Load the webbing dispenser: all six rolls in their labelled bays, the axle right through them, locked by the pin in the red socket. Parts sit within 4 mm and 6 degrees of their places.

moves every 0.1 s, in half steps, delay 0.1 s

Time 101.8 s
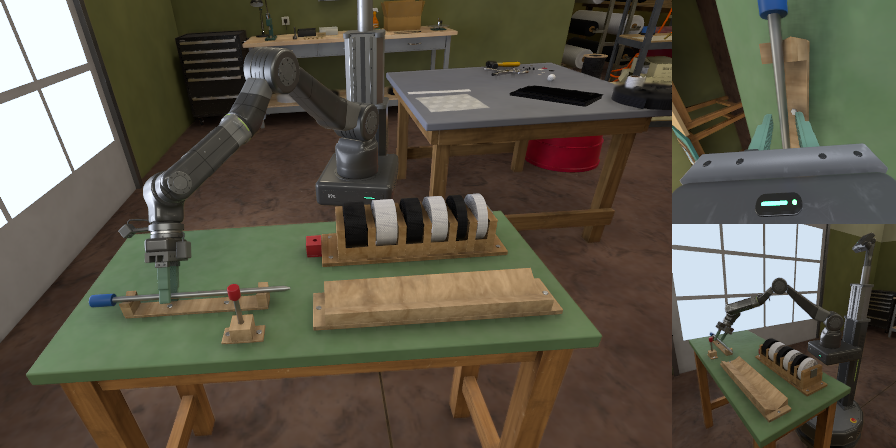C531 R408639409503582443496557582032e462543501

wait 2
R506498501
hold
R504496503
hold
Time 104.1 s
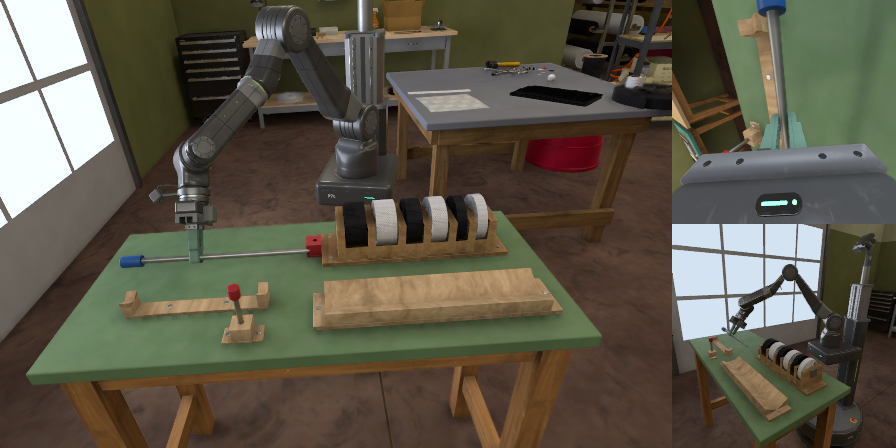C531 R420629432502582442497558582011e470521516

R534496578
R524498566
R516498554
R515498537
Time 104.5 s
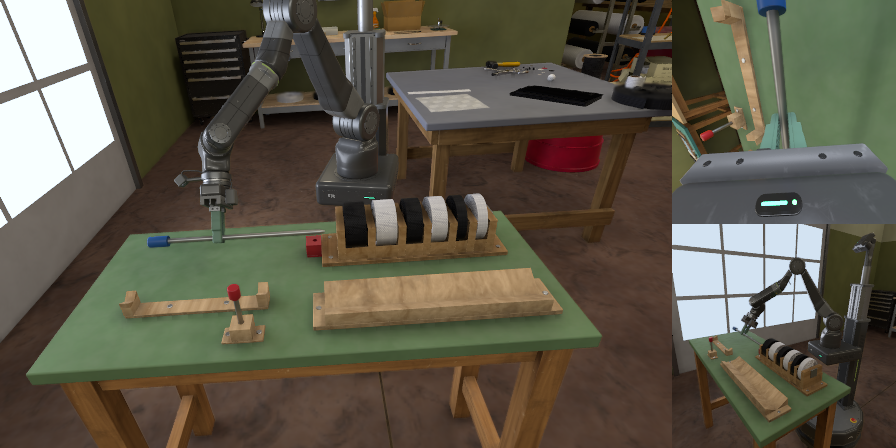C531 R427628449502582442497558582011e474512526

R520498524
R514498513
hold
hold
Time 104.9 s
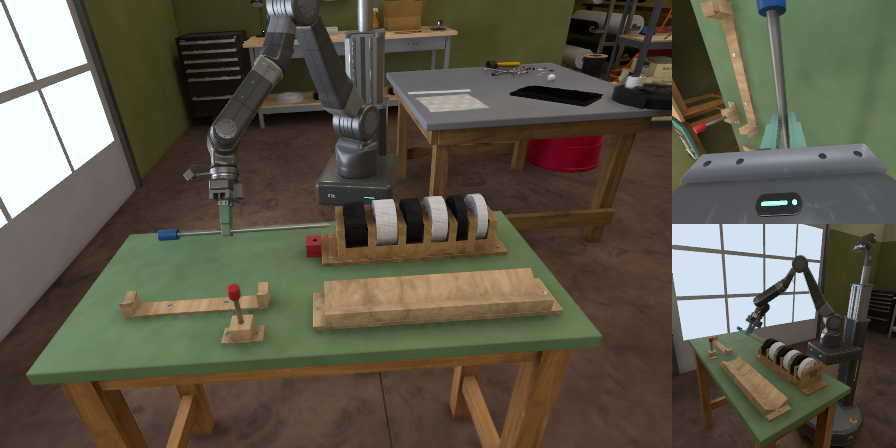C531 R430628455502582443497557582011e475510529

R508496501
R516494503
R520496504
R520498502502500500500
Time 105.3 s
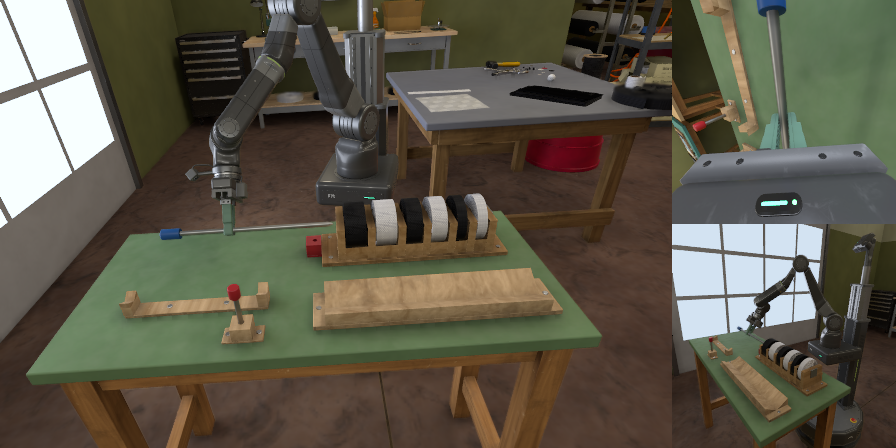C531 R432628455502582443497557582011e476509529

R522498502
R524498502502500500500
R530498504502498500500
R536498503502498500500
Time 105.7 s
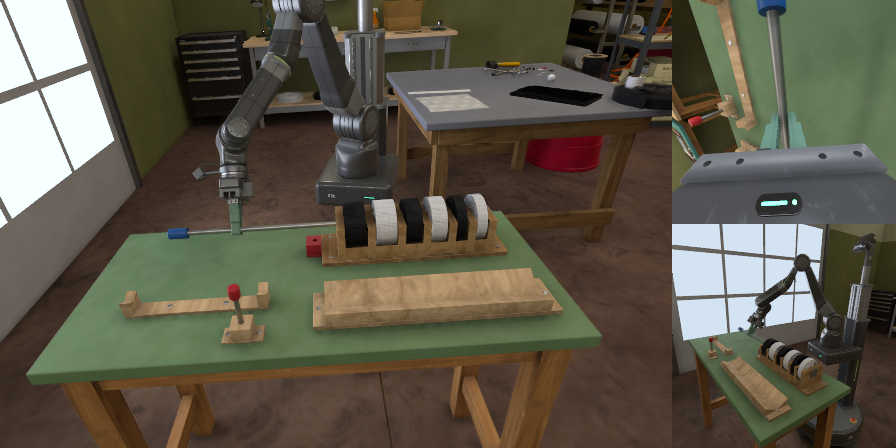C531 R436628455502583444497556583011e479508530

R540498503504500501500
R546498503504500499500
R552500504504500499500
R558498505504500501500
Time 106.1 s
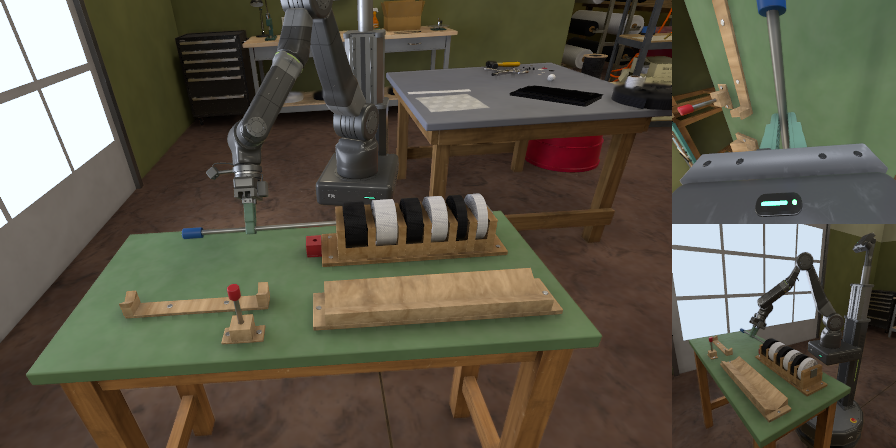C531 R446628456503584447497554584011e484506530

R564498504506500501500
R568498505506500501500
R573498503506500499500
R574498506506500499500
